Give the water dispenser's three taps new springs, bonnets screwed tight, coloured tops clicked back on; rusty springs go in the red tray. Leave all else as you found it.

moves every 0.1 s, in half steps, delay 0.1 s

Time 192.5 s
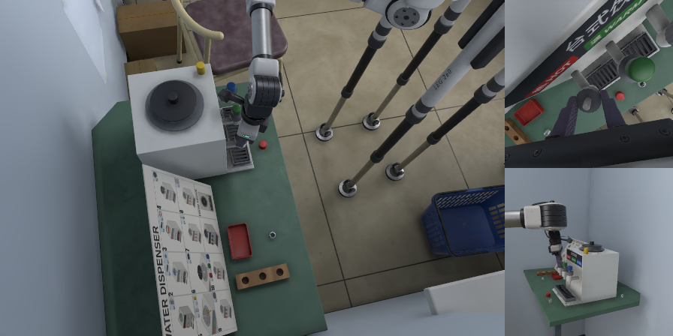C570 R502741360480598496503505600035e518671453

R498502498524388505500
R498500500524388505500
R498500500525388507500
R498498498523396507511e499486490
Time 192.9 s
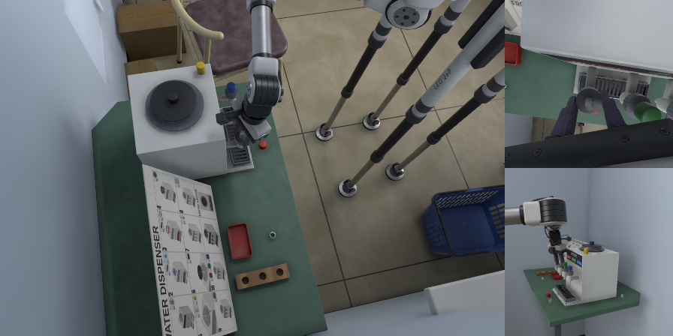C570 R502741360481598494437492577035e518669453

R498500498517434506500
R498500498507474505500
hold
hold
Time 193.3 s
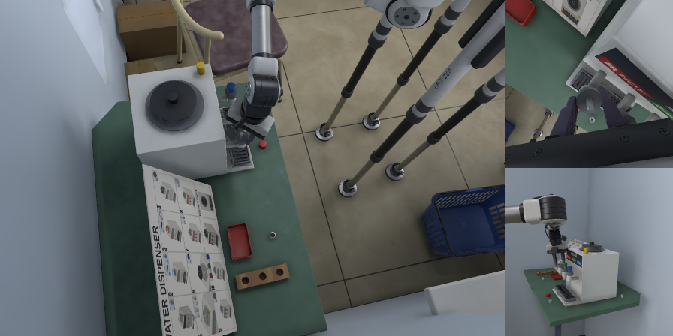C570 R501741360481598495412485545036e519667453

hold
hold
hold
R500500500492546499500
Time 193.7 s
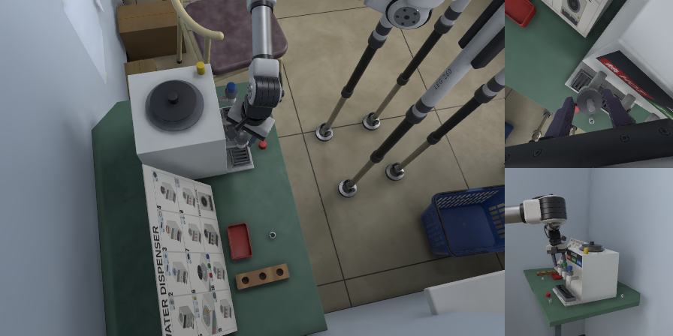C570 R501741360480598495412484545046e518667452

R500500500482590496500
R500500500476610495500
R500500502476612495500e499518506
R500500500476612495500
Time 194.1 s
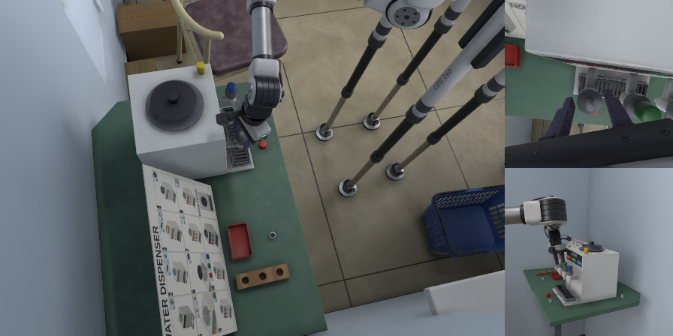C570 R501741360480598496465497593046e518669452

R500500500478612496500
R500500500478612496500e498518500
R500500500476610497500
R500500500476610497500
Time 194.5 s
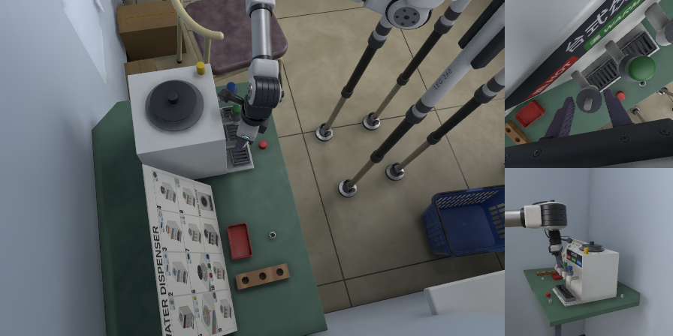C570 R501741360479598496544513589046e518673453

R500500500476612495500e500522504
R500500500476612495500
R500500500478612496500
R500500500478612496500e498528498
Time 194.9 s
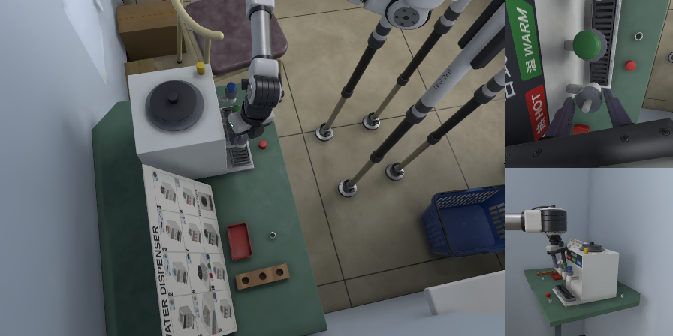C570 R501741360480598496594521526046e518677453

R500500500476612495500
R500502500476610497500
R500502500478610496500
R500500500478612496500
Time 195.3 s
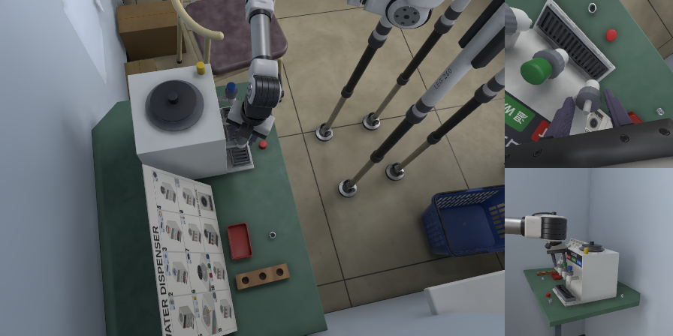C570 R501741360480598496588516456046e518682454

R500500500476612495500
R500500500476612497500e502532498
R500500500478612496500
R500500500478610496500
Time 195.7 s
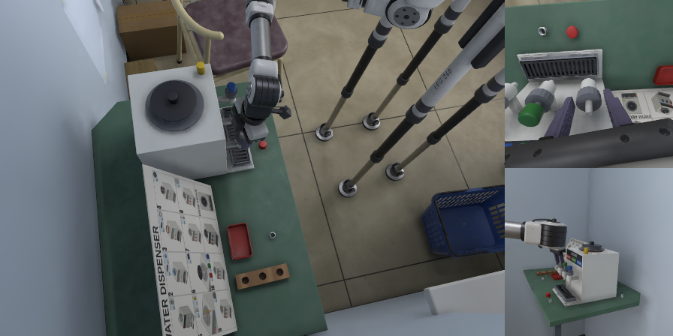C570 R501741360480598496517499401046e518690453

R500500500478610496500
R500500500476612497500e505538494
R500500500478604497500
R500500500486566496500
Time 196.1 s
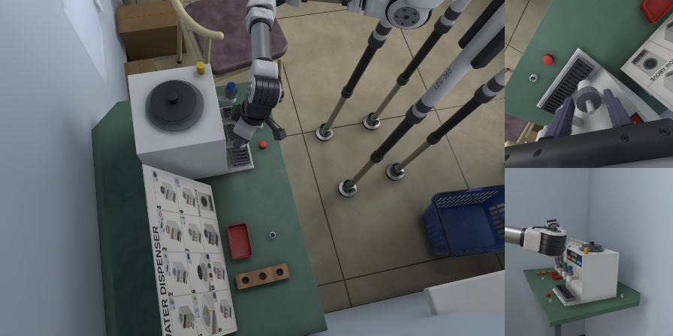C570 R501741360479598495442484420046e519697453

hold
R500500500500504500500
R500500500500500500483
hold
hold
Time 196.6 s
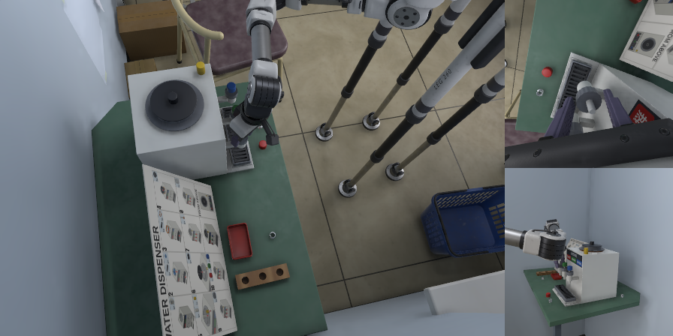C570 R501741360480598495433483427046e519698453

hold
hold
hold
R500500498502492502500
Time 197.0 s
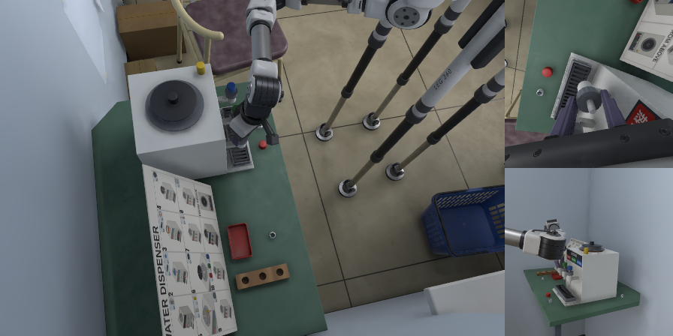C570 R501741360480598495433483427037e519698453

R500500498510456503500
R500500498518414504490
R500500498522392504500
R500500498524388505500
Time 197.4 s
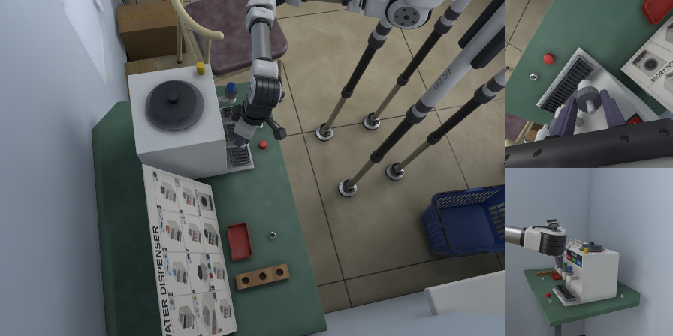C570 R501741360480598496469489406037e519694453

R500500498524388503500e496470500
R500500500524386503500
R500500500524386505500
R500498500523388507500
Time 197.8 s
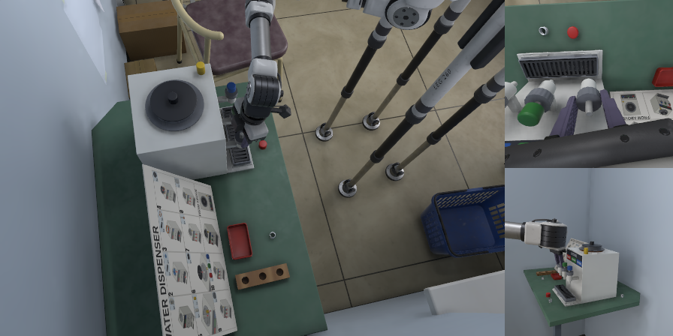C570 R501741360481598495557507418036e518686454

R500500500525388507500
R500500500525388507500
R500500500525388507500
R500502500525388507500e498478496
